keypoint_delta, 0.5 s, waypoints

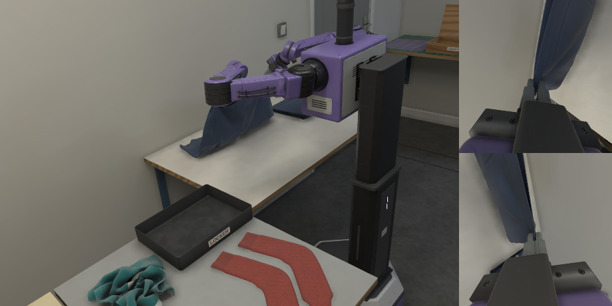R 124 605 1949, -57 68 46, -48 -73 49, 4. L -122 606 1709, -50 69 52, 48 72 -49, 10. Base. Camera 900, -5 46 89, 100 10 0

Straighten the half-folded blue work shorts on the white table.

R586621412546541453544558455 L586621413542535455546561450 B500500500
